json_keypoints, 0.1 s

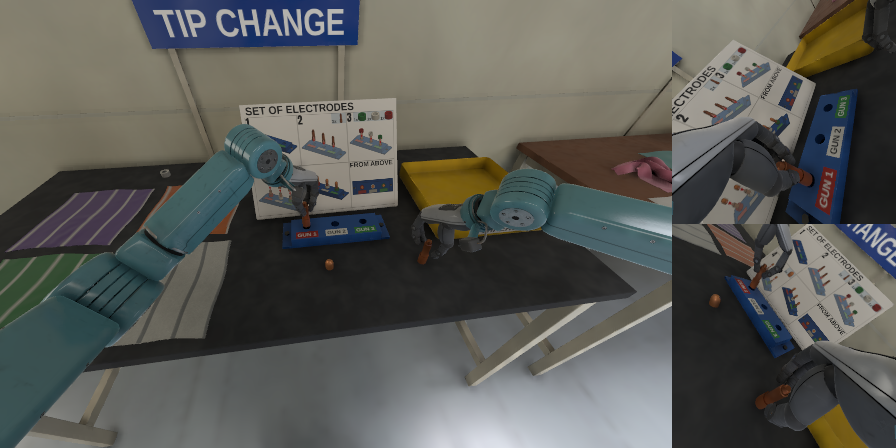R 539 -230 57, 0 0 -100, 90 44 0, 33, tips 15 23 124, 21 71 125, 4 71 125. L 644 47 91, 3 2 -100, -85 52 -2, 6, tips 16 -36 124, 22 -57 125, 4 -57 125. Base. Head -3 43. Camera 185 -4 465, 73 -4 -68, -5 -100 0
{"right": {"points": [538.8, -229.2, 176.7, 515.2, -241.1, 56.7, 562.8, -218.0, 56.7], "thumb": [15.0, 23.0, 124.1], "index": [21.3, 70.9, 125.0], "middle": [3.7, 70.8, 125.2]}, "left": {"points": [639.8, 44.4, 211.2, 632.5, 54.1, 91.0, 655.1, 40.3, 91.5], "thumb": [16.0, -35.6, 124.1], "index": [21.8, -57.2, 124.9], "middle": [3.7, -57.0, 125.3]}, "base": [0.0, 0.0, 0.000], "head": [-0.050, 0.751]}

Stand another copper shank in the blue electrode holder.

{"right": {"points": [538.3, -229.2, 176.8, 519.7, -238.7, 56.8, 557.2, -220.4, 56.8], "thumb": [15.0, 31.5, 124.1], "index": [21.3, 63.9, 125.0], "middle": [3.7, 62.8, 125.1]}, "left": {"points": [639.7, 44.5, 211.8, 635.2, 52.5, 91.7, 652.3, 42.1, 92.1], "thumb": [16.7, -52.2, 118.1], "index": [20.4, -48.2, 121.3], "middle": [4.7, -50.0, 122.1]}}
